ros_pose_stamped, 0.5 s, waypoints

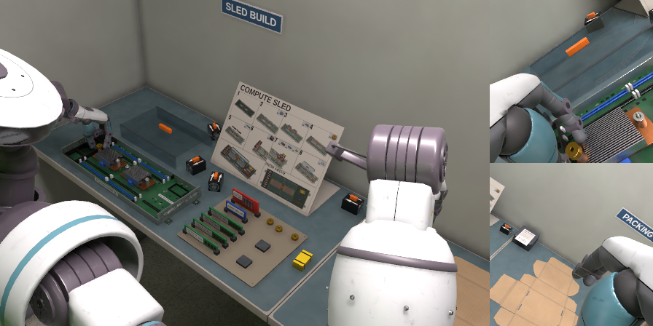R 429 -545 531, 0 0 -100, 100 0 0, 119, tips 21 -14 152, 30 130 154, 6 130 155. L 599 609 58, 0 0 -100, -100 0 0, 0, tips 5 -45 153, 39 -73 155, 9 -55 87. Base. Camera -206 -756 1133, 60 52 -60, 67 -75 2
right_pose: {position: {x: 0.4295, y: -0.5449, z: 0.5312}, orientation: {x: 0.707, y: 0.707, z: -0.002, w: 0.000}}
right_gripper: {position: 0.1190}
right_thumb: {thumb_x: 0.0213, thumb_y: -0.0136, thumb_z: 0.1519}
right_index: {index_x: 0.0299, index_y: 0.1296, index_z: 0.1536}
right_middle: {middle_x: 0.0058, middle_y: 0.1303, middle_z: 0.1545}
left_pose: {position: {x: 0.5986, y: 0.6087, z: 0.0578}, orientation: {x: 0.708, y: -0.706, z: -0.002, w: 0.001}}
left_gripper: {position: 0.0000}
left_thumb: {thumb_x: 0.0048, thumb_y: -0.0446, thumb_z: 0.1528}
left_index: {index_x: 0.0390, index_y: -0.0728, index_z: 0.1546}
left_middle: {middle_x: 0.0087, middle_y: -0.0547, middle_z: 0.0872}
base: {forward: 0.0000, left: 0.0000, turn_left: 0.000}

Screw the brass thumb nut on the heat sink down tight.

right_pose: {position: {x: 0.4292, y: -0.5453, z: 0.5315}, orientation: {x: 0.707, y: 0.707, z: -0.002, w: 0.000}}
right_thumb: {thumb_x: 0.0212, thumb_y: -0.0135, thumb_z: 0.1519}
right_index: {index_x: 0.0300, index_y: 0.1295, index_z: 0.1536}
left_pose: {position: {x: 0.5985, y: 0.6084, z: 0.0582}, orientation: {x: 0.708, y: -0.706, z: -0.002, w: 0.001}}
left_gripper: {position: 0.0013}
left_thumb: {thumb_x: 0.0221, thumb_y: -0.0451, thumb_z: 0.1509}
left_index: {index_x: 0.0241, index_y: -0.0725, index_z: 0.1527}
left_middle: {middle_x: 0.0087, middle_y: -0.0547, middle_z: 0.0873}
base: {forward: 0.0001, left: 0.0000, turn_left: 0.000}
